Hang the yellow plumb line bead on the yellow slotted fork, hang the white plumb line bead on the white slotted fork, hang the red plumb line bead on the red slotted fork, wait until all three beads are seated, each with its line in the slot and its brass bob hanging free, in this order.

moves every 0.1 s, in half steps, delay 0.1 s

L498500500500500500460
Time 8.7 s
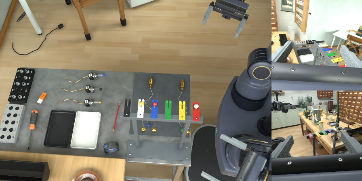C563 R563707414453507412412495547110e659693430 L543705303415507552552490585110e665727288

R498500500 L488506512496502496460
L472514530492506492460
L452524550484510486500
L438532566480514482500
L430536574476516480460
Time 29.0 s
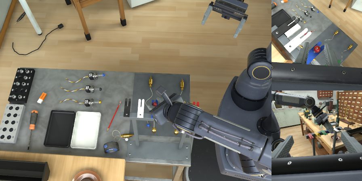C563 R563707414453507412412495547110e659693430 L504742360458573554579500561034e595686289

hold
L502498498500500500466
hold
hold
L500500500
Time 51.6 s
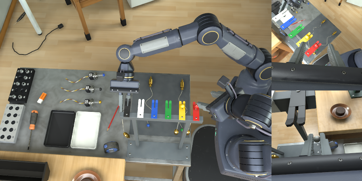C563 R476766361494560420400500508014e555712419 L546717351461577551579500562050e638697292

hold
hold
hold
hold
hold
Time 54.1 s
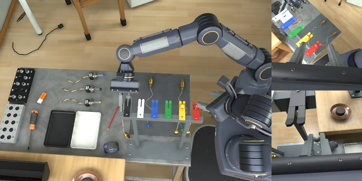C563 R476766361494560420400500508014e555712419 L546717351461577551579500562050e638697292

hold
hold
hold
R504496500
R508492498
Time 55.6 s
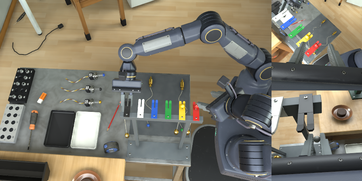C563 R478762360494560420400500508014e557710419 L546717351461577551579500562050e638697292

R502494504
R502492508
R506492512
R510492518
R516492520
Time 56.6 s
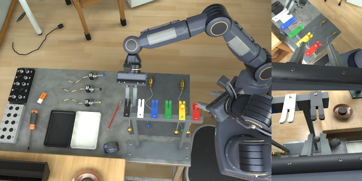C563 R484759367493560420400500508014e564703425 L546717351461577551579500562050e638697292

R534464516504516500500
R534462516504516498500
R532460512504516498500
R530458508506518498500
R526458502506516500500
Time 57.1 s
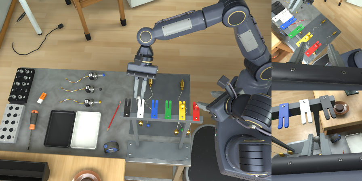C563 R492750371483563424403501523014e579693426 L546717351461577551579500562050e637697292

R520460498504516500500
R514464498504516500500
R508468498504516498500
R504476500504514500500
R502484500502510500500
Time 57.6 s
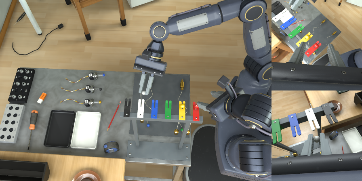C563 R495742370473566430407501536014e587689425 L546716351461577551579500562050e637697292

R502492500
R502496500500502500500
hold
hold
hold
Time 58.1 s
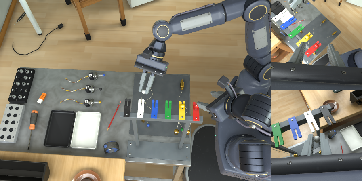C563 R495740370470567432408500540014e589688425 L546717351461577551579500562050e637697292

hold
hold
R504498498
hold
hold
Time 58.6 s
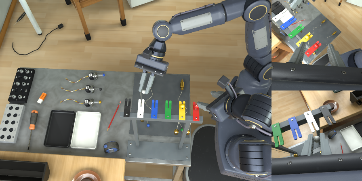C563 R495740370470567432408500540014e589688425 L546716351461577551579500562050e637697292

hold
hold
hold
hold
hold
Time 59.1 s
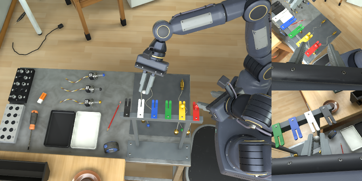C563 R495740370470567432408500540014e589688425 L546716351461577551579500562050e637697292

hold
hold
hold
hold
hold
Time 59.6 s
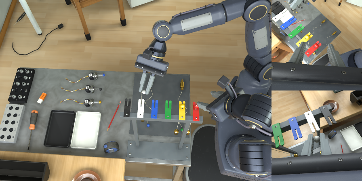C563 R495740370470567432408500540014e589688425 L546717351461577551579500562050e637697292

hold
hold
hold
hold
hold
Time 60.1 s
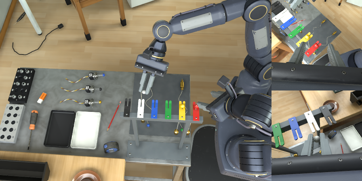C563 R495740370470567432408500540014e589688425 L546717351461577551579500562050e637697292

hold
hold
hold
hold
hold
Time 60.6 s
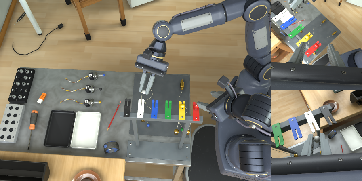C563 R495740370470567432408500540014e589688425 L546717351461577551579500562050e637697292

hold
hold
hold
hold
hold
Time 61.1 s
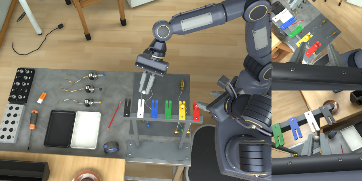C563 R495740370470567432408500540014e589688425 L546716351461577551579500562050e637697292

hold
hold
hold
hold
hold
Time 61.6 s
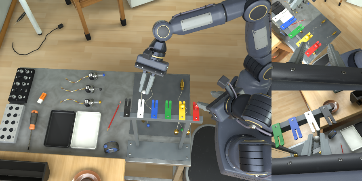C563 R495740370470567432408500540014e589688425 L546716351461577551579500562050e637697292

hold
hold
hold
hold
hold
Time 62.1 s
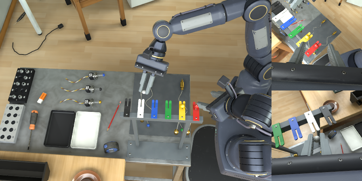C563 R495740370470567432408500540014e589688425 L546716351461577551579500562050e637697292

L502522502500500500484e502504490
L502548504
L502568504
L500574504500502502500
L498564508
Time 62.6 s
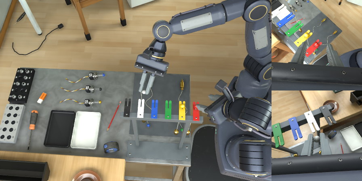C563 R495740370470567432408500540014e589688425 L546727352461577551579500562034e639699290

L496546510
L498524506
hold
hold
L502498500
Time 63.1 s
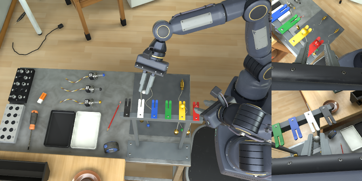C563 R495740370470567432408500540014e589688425 L545735353461577551579500561034e639698290

hold
hold
hold
L504498502
hold
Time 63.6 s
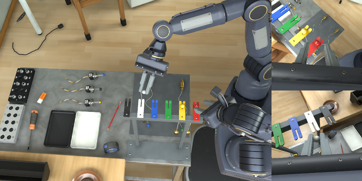C563 R495740370470567432408500540014e589688425 L545735353461577551579500561034e639698290

hold
hold
L496510506
L490522512
L488528518
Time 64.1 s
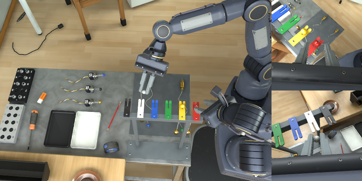C563 R495740370470567432408500540014e589688425 L545737354461577551579500561034e638697291

L488526518
L492520514
L494516510
hold
hold
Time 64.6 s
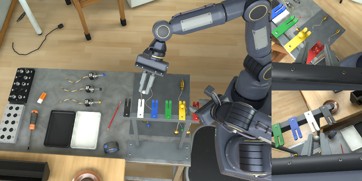C563 R495740370470567432408500540014e589688425 L542742358461577551579500561034e634695291

hold
L504498500502500500466
hold
hold
hold
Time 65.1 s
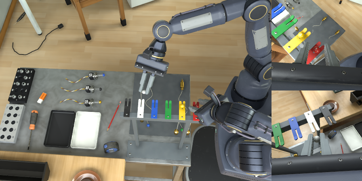C563 R495740370470567432408500540014e589688425 L542742358461576552579500561032e634695291

hold
L502500500
L502496500
L502492500
L502488500
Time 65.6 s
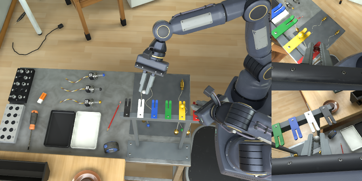C563 R495740370470567432408500540014e589688425 L542742358461576551579500561014e634695291

hold
hold
hold
hold
L502498506
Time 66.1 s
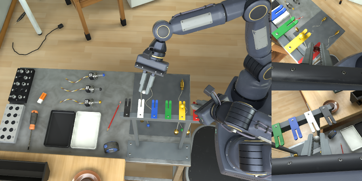C563 R495740370470567432408500540014e589688425 L542741358461576551579500561014e634695291

L504498510
L504498514
L504498518
L504498520
L504498518
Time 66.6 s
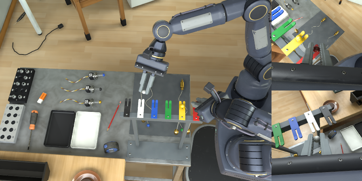C563 R495740370470567432408500540014e589688425 L542741361461576551579500561014e633694292

L504498518
L504498518
L502498518
L504498518
L504498516
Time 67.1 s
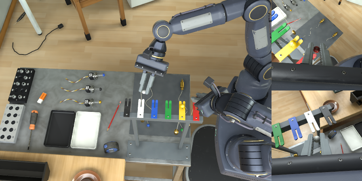C563 R495740370470567432408500540014e589688425 L542741365461576551579500561014e631693292

L504498512
L502498506
hold
hold
hold
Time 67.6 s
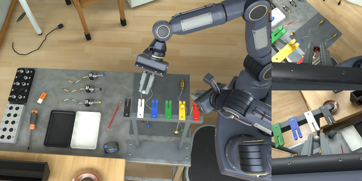C563 R495740370470567432408500540014e589688425 L542741368461576551579500561014e630692293

hold
hold
hold
hold
hold
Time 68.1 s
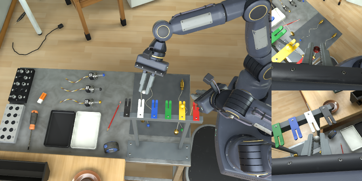C563 R495740370470567432408500540014e589688425 L542741368461576552579500561014e630692293

hold
hold
hold
hold
hold
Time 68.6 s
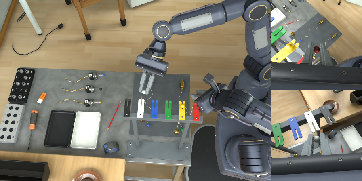C563 R495740370470567432408500540014e589688425 L542741368461576552579500561014e630692293

hold
hold
hold
hold
hold
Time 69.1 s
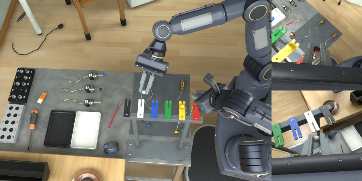C563 R495740370470567432408500540014e589688425 L542741368461576552579500561014e630692293

hold
hold
hold
hold
hold
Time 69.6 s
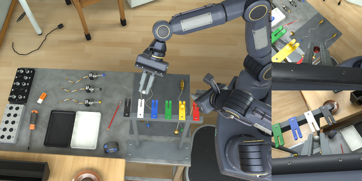C563 R495740370470567432408500540014e589688425 L542741368461576552579500561014e630692293

hold
hold
hold
hold
hold
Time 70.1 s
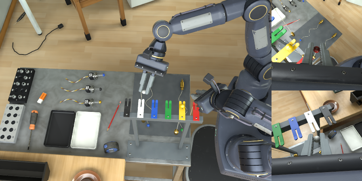C563 R495740370470567432408500540014e589688425 L542741368461576552579500561014e630692293

hold
hold
hold
hold
hold
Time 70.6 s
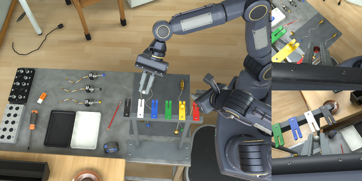C563 R495740370470567432408500540014e589688425 L542741368461576552579500561014e630692293

hold
hold
R502498500
hold
hold
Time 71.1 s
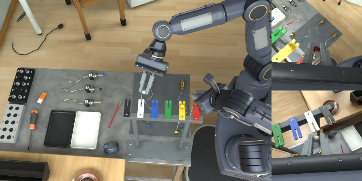C563 R495740370470567432408500540014e589688425 L542741368461576552579500561014e630692293

hold
hold
hold
hold
hold
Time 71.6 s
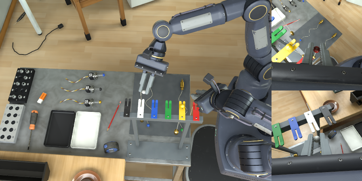C563 R495740370470567432408500540014e589688425 L542741368461576552579500561014e630692293

hold
hold
hold
hold
hold
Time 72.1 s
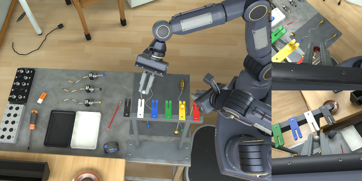C563 R495740370470567432408500540014e589688425 L542741368461576552579500561014e630692293

hold
hold
hold
hold
hold
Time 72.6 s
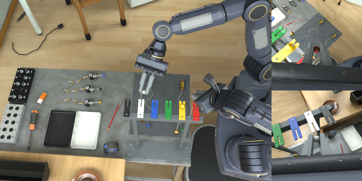C563 R495740370470567432408500540014e589688425 L542741368461576552579500561014e630692293

hold
hold
hold
hold
hold
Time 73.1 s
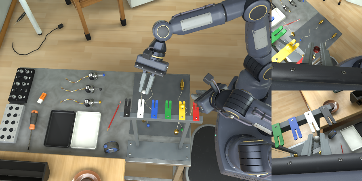C563 R495740370470567432408500540014e589688425 L542741368461576552579500561014e630692293

hold
hold
hold
hold
hold
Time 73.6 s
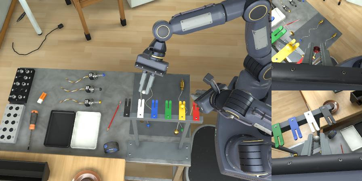C563 R495740370470567432408500540014e589688425 L542741368461576552579500561014e630692293

hold
hold
hold
hold
hold
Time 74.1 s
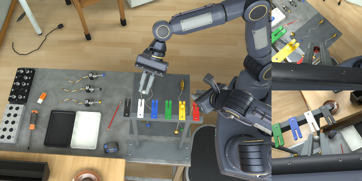C563 R495740370470567432408500540014e589688425 L542741368461576552579500561014e630692293

hold
hold
hold
hold
hold
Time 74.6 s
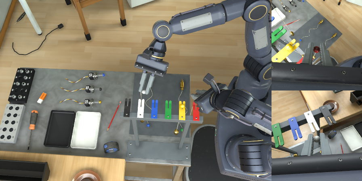C563 R495740370470567432408500540014e589688425 L542741368461576552579500561014e630692293

hold
hold
hold
hold
hold
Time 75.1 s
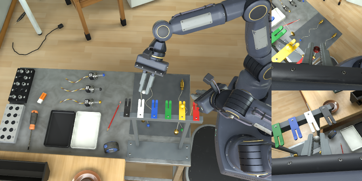C563 R495740370470567432408500540014e589688425 L542741368461576552579500561014e630692293

hold
hold
hold
hold
R502498498
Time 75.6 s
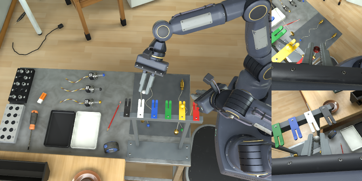C563 R495740370470567432408500540014e589688425 L542741368461576552579500561014e630692293

R502498494e500498490
R502498488
R502498482
R502498478
R502498478
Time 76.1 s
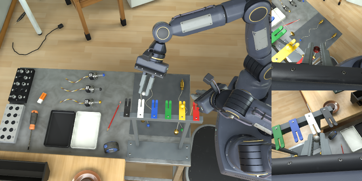C563 R495740367470567432408500540014e588688422 L542741368461576551579500561014e630692293

R500498478
R500500478
R502500478
R502500478
R500500478
